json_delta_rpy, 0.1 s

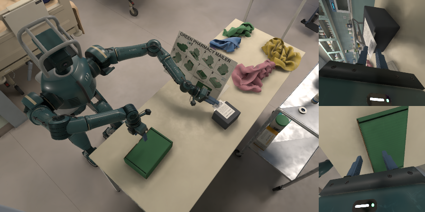R 509 28 123, 21 0 -98, 98 0 21, 58. L 708 483 79, 90 27 -34, -37 6 -93, 24. Base. Camera 903 -315 1248, -33 42 -85, 79 62 0

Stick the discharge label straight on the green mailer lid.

{"left": {"position": {"x": 0.2, "y": 1.0, "z": -0.1}, "grip": 0.00}}
